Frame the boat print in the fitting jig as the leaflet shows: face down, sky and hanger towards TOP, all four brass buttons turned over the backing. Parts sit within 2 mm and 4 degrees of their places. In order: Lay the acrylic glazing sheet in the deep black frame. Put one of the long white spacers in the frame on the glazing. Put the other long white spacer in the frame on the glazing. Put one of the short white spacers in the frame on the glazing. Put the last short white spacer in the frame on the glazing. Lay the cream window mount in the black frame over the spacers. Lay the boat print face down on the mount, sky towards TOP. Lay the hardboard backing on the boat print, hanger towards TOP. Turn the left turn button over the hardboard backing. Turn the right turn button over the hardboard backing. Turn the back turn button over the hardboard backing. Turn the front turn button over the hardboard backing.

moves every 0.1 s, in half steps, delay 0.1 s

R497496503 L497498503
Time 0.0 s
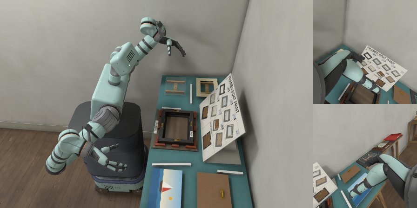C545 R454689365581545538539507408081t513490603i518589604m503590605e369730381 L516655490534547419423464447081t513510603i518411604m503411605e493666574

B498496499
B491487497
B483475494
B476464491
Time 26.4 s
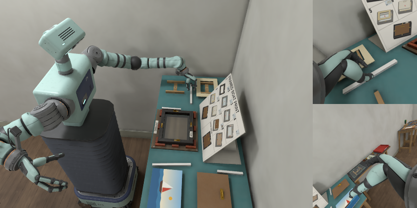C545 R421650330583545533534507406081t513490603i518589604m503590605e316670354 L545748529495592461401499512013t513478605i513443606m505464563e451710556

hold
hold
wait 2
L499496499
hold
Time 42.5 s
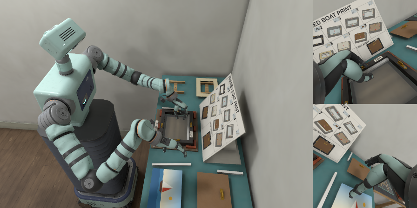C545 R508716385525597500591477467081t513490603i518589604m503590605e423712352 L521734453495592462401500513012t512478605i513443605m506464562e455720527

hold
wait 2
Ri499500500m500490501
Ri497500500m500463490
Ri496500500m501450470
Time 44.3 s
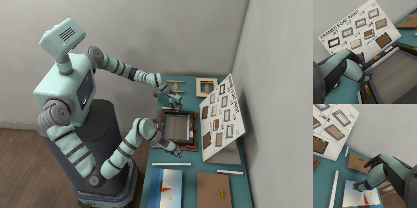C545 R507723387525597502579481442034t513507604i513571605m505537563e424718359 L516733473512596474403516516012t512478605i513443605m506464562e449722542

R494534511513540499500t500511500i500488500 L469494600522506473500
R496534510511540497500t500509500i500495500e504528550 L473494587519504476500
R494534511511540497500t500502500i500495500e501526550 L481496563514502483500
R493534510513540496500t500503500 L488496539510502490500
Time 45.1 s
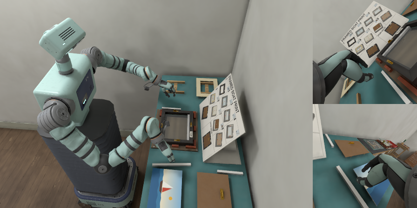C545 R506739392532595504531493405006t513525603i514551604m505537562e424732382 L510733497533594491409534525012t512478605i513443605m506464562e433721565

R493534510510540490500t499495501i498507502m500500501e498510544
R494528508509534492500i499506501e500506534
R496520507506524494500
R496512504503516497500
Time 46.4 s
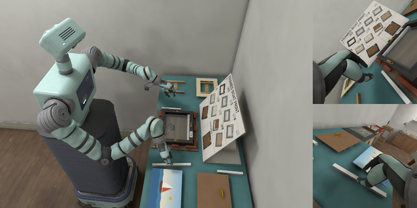C545 R505748394539592499498500400012t512522604i513557605m505537562e423735394 L510733497533594491409534525012t512478605i513443605m506464562e433720565

L497496497
hold
R499498499
hold
R499502499
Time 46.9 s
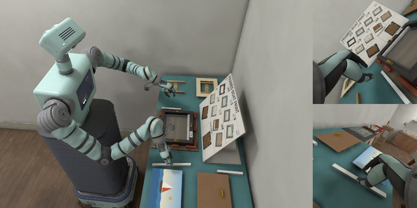C545 R505748394539592499498500400012t512522604i513557605m505537562e423735394 L510732497533594491409534525012t512478605i513443605m506464562e433721565

R499512499
R497524497
R497534497501500499500
R497532500
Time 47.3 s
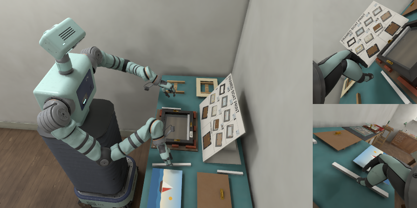C545 R505751394539592499498499400012t512522604i513557605m505537562e422736393 L510732497533594491409534525012t512478605i513443605m506464562e433721565

R499520499
R499510499
hold
hold
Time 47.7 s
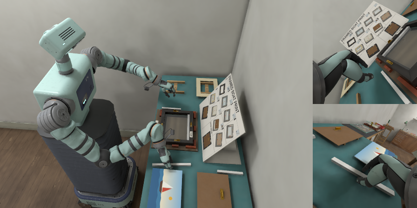C545 R505757394539592499498500400012t512522604i513557605m505537562e421736392 L510732497533594491409534525012t512478605i513443605m506464562e433721565

hold
Rt500504500i500495500
hold
Rt500504500i500495500
Rt500504500i500495500
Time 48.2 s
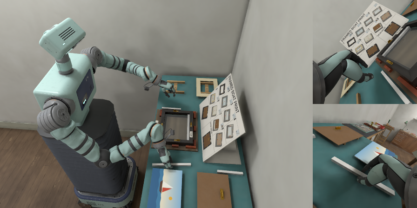C545 R505757394539592499498500400008t513525604i513553605m505537562e420736392 L510732497533594491409534525012t512478605i513443605m506464562e433721565

Ri501495500
Rt500503500i501495500
hold
Rt501504499i501495498
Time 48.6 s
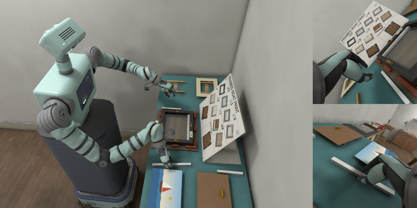C545 R505757394539592499498500400003t513527604i513549606m505537562e420736392 L510732497533594491409534525012t512478605i513443605m506464562e433721565

Rt501509497i501490496m500500498
Rt501513495i502487494m500500497
R497492500i502488495e506496494
R497482500t501513496m500500497
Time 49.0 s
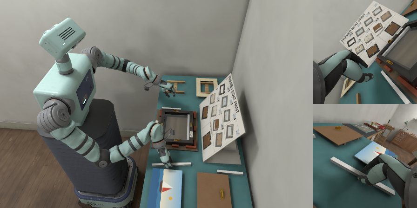C545 R505757394539592500498500400001t513528604i514547605m505537560e420736392 L510732497533594491409534525012t512478605i513443605m506464562e433721565

R498468507500496500500m500500497
R498452527500484500500
R498442547500472500500
R498440561500464500500t502513496m500500497e513492504
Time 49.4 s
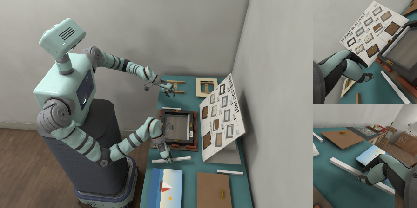C545 R505749398539592503507500400001t513528604i514547605m505537557e421736393 L510732497533594491409534525012t512478605i513443605m506464562e433721565

R499446571500458500500e517490500
R500458578500454500500e517490497
R500470583500450500500m500500498e516488493
R500482586500448500500e517484486
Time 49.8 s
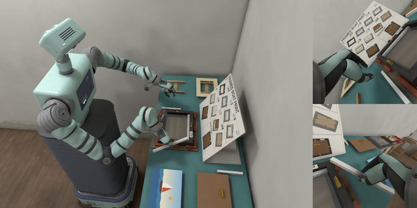C545 R505739415536592515539500408001t513528604i514548605m505537555e424734394 L510732497533594491409534525012t512478605i513443605m506464562e433721565

R500492589500446500500e520480480
R500502592500444500500e524478479
R500510592503444500500e526476481
R502518591503446500500e527474485
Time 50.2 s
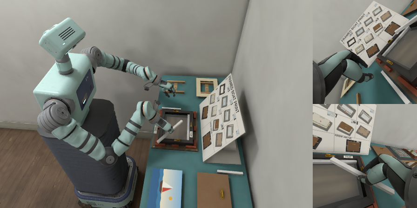C545 R505739436527592527573499431001t513528604i514548605m505537553e429730391 L510732497533594491409534525012t512478605i513443605m506464562e433721565

R502518579503452500500e527476490
R501512555501466501500e520482495
R500508531501478501500
R498502516501488499500
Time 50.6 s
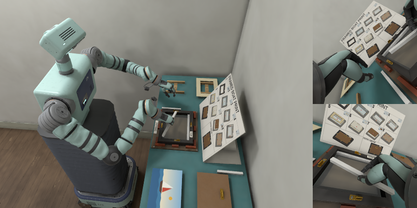C545 R506742451517592534590500457001t513528604i514548605m505537553e434726389 L510732497533594491409534525012t512478605i513443605m506464562e433721565

R498500507501494499500
hold
hold
hold
R499504501503500500500
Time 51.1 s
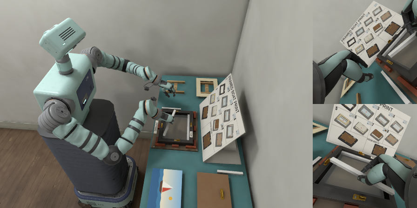C545 R506743453516592536592500461001t513528604i514548605m505537553e435725389 L510732497533594491409534525012t512478605i513443605m506464562e433721565

R497512503
R497518503
R499520501501500499500
R497516500501494499500
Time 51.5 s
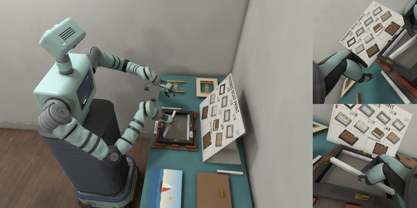C545 R506746454516592537592500461001t513528604i514548605m505537553e434726389 L510732497533594491409534525012t512478605i513443605m506464562e433721565

R499510499503488500500
R499508499501484501500
R499506499500480500500
R499504499500478500500
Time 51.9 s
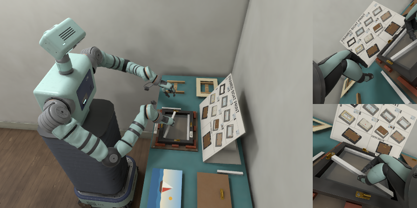C545 R506749454513591539595501468001t513528604i514548605m505537553e433725386 L510732497533594491409534525012t512478605i513443605m506464562e433721565

R499504499500480500500
R500506500501484499500
R499506499501486499500
R499504499500490500500
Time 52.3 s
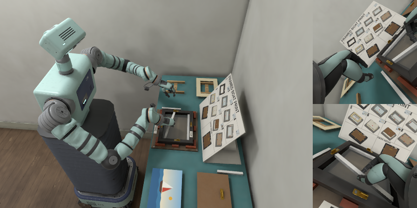C545 R506751454507591540598500482001t514528604i514548605m505537553e434723382 L510732497533594491409534525012t512478605i513443605m506464562e433721565

R499504499
hold
R497498500
hold
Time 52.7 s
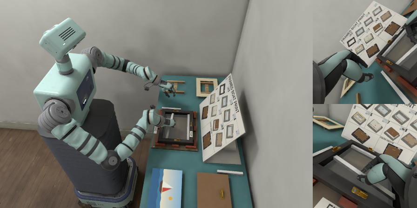C545 R506753454505591541599500486001t514528604i514548605m505537553e434723381 L510732497533594491409534525012t512478605i513443605m506464562e433721565

hold
Rt500507498i501494498
Rt501500500i500499500
Rt500499500i500501500
Rt500498500i500501500
Rt500498500i500502500
Rt500497500i500503500
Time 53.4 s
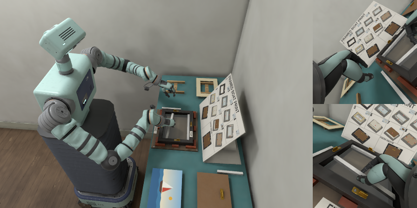C545 R506752454505591541599500486004t514526604i513550605m505537553e434723381 L510732497533594491409534525012t512478605i513443605m506464562e433721565

Rt499496500i499506500m500499502
Rt499497500m500499506
hold
Ri500502500
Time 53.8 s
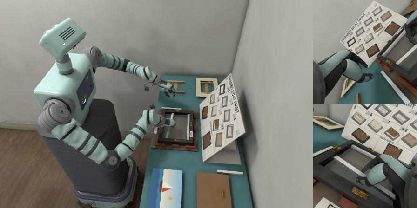C545 R506753454505591541599500486010t514523604i513554605m506536555e434723381 L510732497533594491409534525012t512478605i513443605m506464562e433721565

R499494499m500500502
R499488499m500500502
R501484499e510488496
R509480497m500500502
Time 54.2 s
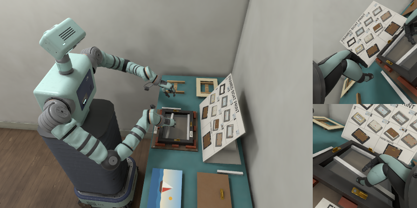C545 R506752454506591541599500486011t513522604i513557605m506536560e434723381 L510732497533594491409534525012t512478605i513443605m506464562e433721565

R523480495497498500500
R538488493m500501501
R535500493m500501501
R518512496500498500500
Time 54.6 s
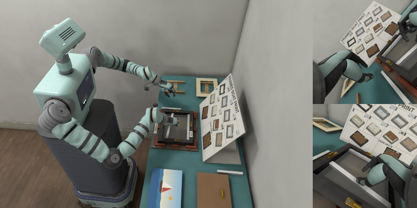C545 R511749453505592539599500487011t513522604i513557605m506536561e438719382 L510732497533594491409534525012t512478605i513443605m506464562e433721565

R497514497
R477508500
R469502502
R466500502
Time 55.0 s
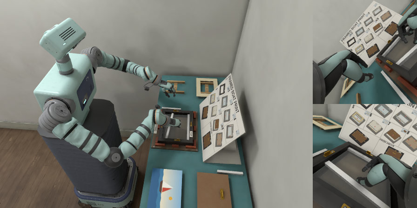C545 R512752453504592540599500488012t513522604i513557605m506536562e438719382 L510732497533594491409534525012t512478605i513443605m506464562e433721565

R469498502
R476498501
R484498501
R489496500
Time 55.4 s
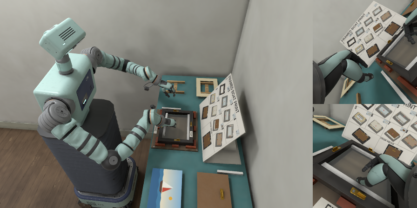C545 R506752454505592539599500488012t513522604i513557605m506536562e435722381 L510732497533594491409534525012t512478605i513443605m506464562e433721565

R494496500
R500494500t499497501
R504484499t499496501
R510468496
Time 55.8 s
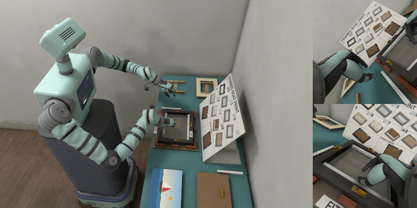C545 R505752454504592539599500488010t513524604i513557605m506536562e435722381 L510732497533594491409534525012t512478605i513443605m506464562e433721565

R513450496t500499500
R514434497e527468499
R511434497t500501500
R506450497
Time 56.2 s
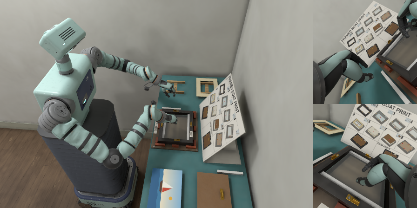C545 R508742454505592540599500488013t513521605i513557605m506536562e439718381 L510732497533594491409534525012t512478605i513443605m506464562e433721565

R503468497
R501482499
R499490499
hold
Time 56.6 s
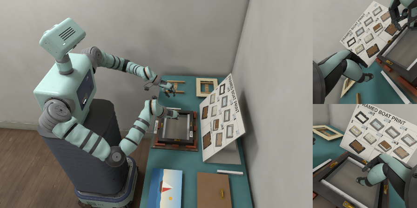C545 R510735453505592539599500488012t513522605i513557605m506536562e441714381 L510732497533594491409534525012t512478605i513443605m506464562e433721565

hold
hold
R490498481497500497500 L497500497503510500500
R482496462493500496500 L497506497507522502500
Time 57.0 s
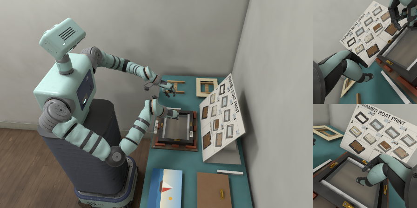C545 R510734453505592539599500488012t513522605i513557605m506536562e441714381 L510733497532594490409534526012t512478605i513443605m506464562e433721565

R473494437490498493500 L499510496514534503500
R466494419487498490500 L499514496520546503500
R464494412487498490500 L499516496520552503500
R463494410487498490500 L499516496518552502500
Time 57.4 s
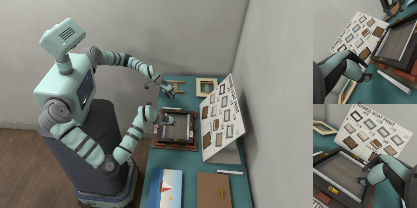C545 R504734438511594532599493489012t513522605i513557605m506536562e435715370 L510736496528596493421527554012t512478605i513443605m506464562e435713570

R463494410485498490500e449486424 L497516497518552499500
R463494410485498490500e446480427 L497516497520552497500
R463496410485498490500e440478430 L497516497520552495500
R462496409487498490500 L496516496518552493500
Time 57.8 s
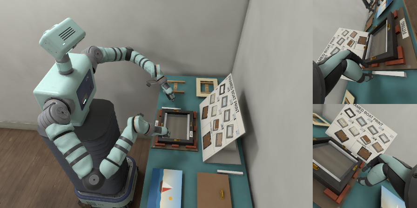C545 R496733418518596522598483492012t513522605i513557605m506536562e424713354 L510740496527596496449518584012t512478605i513443605m506464562e439703574

R463494410487498490500 L496516496517552492500
R462494412485498490500 L496516496517552489500
R463496413485498490500 L497518497516552487500
R464496412487498490500 L497516497513550487500
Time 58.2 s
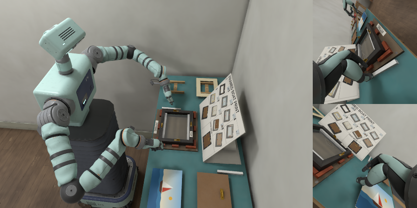C545 R488732398526596512597475496012t513522605i513557605m506536562e408707339 L509745495533594497486508599012t512478605i513443605m506464562e443699572

R464496412487498490500 L496512499510540490500
R464494417486498491500 L497506500507526493500
R471496436487500493500 L497502500504514496500
R479496459492500494500 L499500501
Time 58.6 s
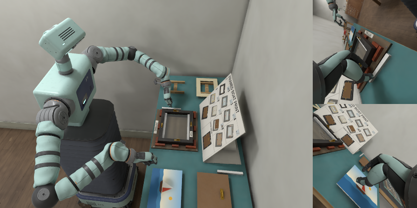C545 R481732379532595503595468501012t513522605i513557605m506536562e390695329 L509748494538592494513501599012t512478605i513443605m506464562e446700570

R490496479 L499500501501502499500
R496498490 L499498501
hold
hold
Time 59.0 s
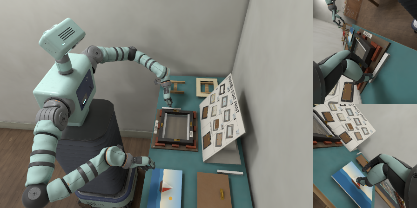C545 R479732374534594500594466502012t513522605i513557605m506536562e384690328 L509748495539592494515500599012t512478605i513443605m506464562e446700570

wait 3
R497496503 L497498503
hold
R499498501
R499498501
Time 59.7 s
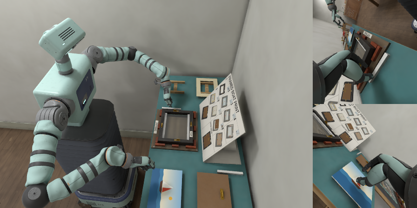C545 R479732374534594500594466501012t513522605i513557605m506536562e384690328 L509748495539592494514500599012t512478605i513443605m506464562e446700570

hold
L499498501
L499506501
L499514501
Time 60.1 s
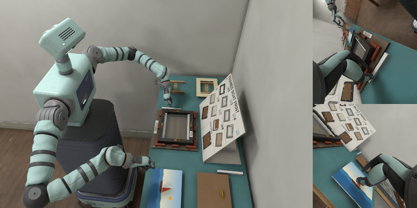C545 R479732375534594500594466501012t513522605i513557605m506536562e384691328 L509748495539592494514500599012t512478605i513443605m506464562e446700570

L499524501
L501530501
L500522506
L500510511
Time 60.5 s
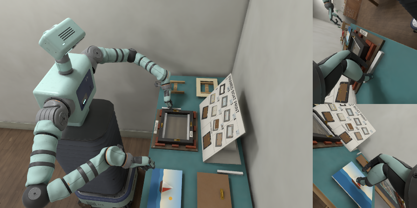C545 R479732375534594500594466501012t513522605i513557605m506536562e384691328 L510754495538592494515500599012t512478605i513443605m506464562e445703569

L500502514
L500500514
L500500506
L499502499
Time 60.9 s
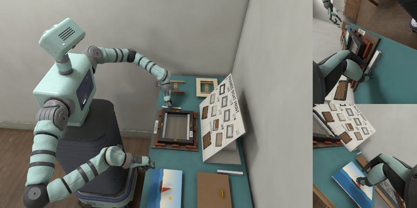C545 R479732375534594500594466501012t513522605i513557605m506536562e384691328 L510755498539592494514500599012t512478605i513443606m506464562e444704569

L497504497
L497504500
hold
hold
